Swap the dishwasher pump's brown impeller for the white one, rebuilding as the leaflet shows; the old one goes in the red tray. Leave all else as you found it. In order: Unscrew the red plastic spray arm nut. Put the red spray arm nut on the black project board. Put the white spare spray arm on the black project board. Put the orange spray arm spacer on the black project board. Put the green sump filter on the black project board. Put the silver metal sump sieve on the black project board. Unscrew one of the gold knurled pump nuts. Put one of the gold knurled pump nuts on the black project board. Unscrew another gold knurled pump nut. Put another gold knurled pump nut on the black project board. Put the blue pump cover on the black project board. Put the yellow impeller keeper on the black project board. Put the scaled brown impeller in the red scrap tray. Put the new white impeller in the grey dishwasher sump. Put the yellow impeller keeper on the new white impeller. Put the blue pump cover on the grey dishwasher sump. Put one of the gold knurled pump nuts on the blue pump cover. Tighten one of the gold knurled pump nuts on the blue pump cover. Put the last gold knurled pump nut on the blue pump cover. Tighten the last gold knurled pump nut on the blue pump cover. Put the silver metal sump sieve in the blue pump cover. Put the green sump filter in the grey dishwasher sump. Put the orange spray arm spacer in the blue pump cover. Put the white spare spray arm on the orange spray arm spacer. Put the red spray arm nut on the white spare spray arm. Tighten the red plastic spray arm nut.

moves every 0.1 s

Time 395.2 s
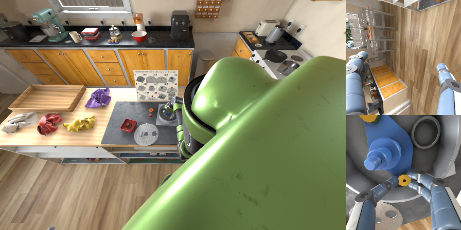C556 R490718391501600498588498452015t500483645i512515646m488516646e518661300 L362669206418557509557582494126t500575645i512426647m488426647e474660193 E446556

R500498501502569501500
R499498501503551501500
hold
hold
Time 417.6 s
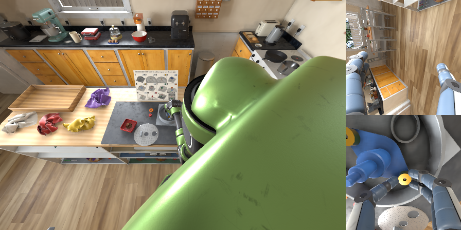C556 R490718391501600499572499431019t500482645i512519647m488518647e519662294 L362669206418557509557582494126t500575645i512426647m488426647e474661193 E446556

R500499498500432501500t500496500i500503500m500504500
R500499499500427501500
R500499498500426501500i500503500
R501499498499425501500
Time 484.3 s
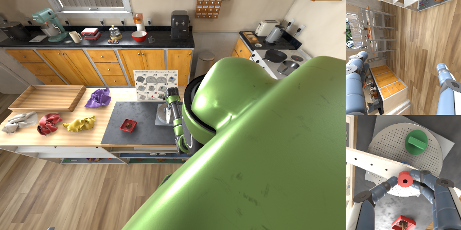C556 R489700406500600500541500409021t500481644i512520646m488520646e515660307 L362669206418557509557582494126t500575645i512426647m488426647e474661193 E446556

R499499499500466500500t500497500i500502500m500502500
R500499499500449500500t500497500i500502500m500503500
R500499499500437500500
R500499499500430501500
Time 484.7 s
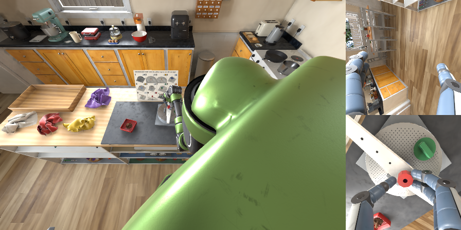C556 R489700405501600499579499439028t500478644i512523646m488523647e516658311 L362669206418557509557582494126t500575645i512426647m488426647e475660193 E446556

R500498499500427501500t500499500
R500498498500426502500t500498501m500501500
R500498498500430502500t500497501i500501500
R500498498499449502500
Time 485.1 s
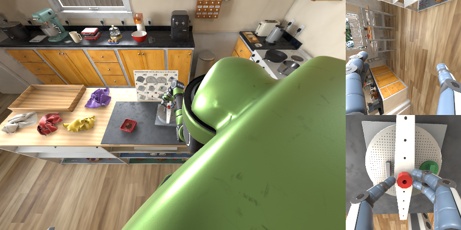C556 R489700405501600501599499516030t500476645i512523646m488524647e516654322 L362669206418557509557582494126t500575645i512426647m488426647e474660193 E446556

R500498498499471501500
R500498498
hold
hold
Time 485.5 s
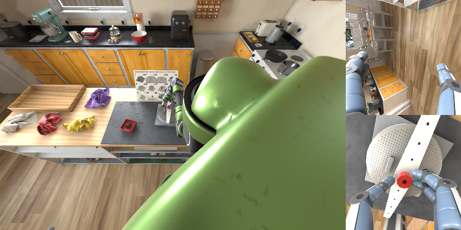C556 R489700405500600500592500540032t500475645i512524647m488524647e516652326 L362669206418557509557582494126t500575645i512426647m488426647e475660192 E446556

hold
hold
R501499499500501500500t500504500i500496500m500496500
R501499498500502500500t500505500i500495500m500495500
R501499498500504500500t500505500i500495500m500495500
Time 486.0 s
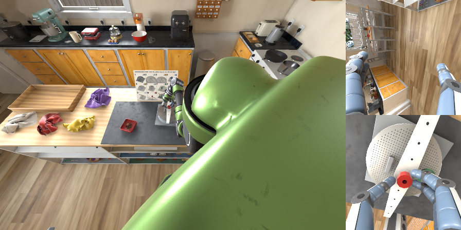C556 R489700405500600500592500540026t500478645i512521647m488522647e516652326 L362669206418557509557582494126t500575645i512426647m488426647e475660193 E446556

R501499498500505500500t500505500i500495500m500495500
R500499498500507500500t500502499i500499499m500498499
R500499499500510500500t500505498i500497499m500496498
R500499499500518500500t500509497i500494498m500493498
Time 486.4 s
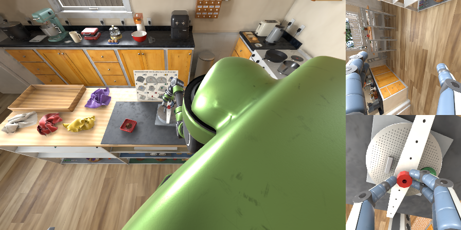C556 R489700405500600499594500533023t500480645i512520646m488520647e516653325 L362669206418557509557582494126t500575645i512426647m488426647e475660193 E446556

R501499499501528500500t500508497m500493498
R501499499501544500500t500509497i500493498m500492498
R501499499501558500500
R501499500500568500500
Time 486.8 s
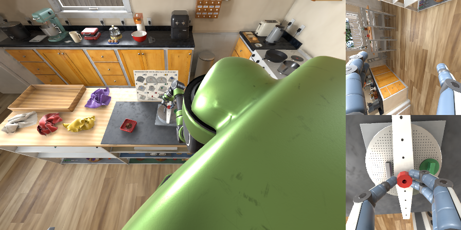C556 R489700405501600500600499491021t500481645i512519646m488519646e517656318 L362669206418557509557582494126t500575645i512426647m488426647e475660193 E446556

R501499500500572500500
R501499499501574500500
R501499499502570500500
R500498500502551500500
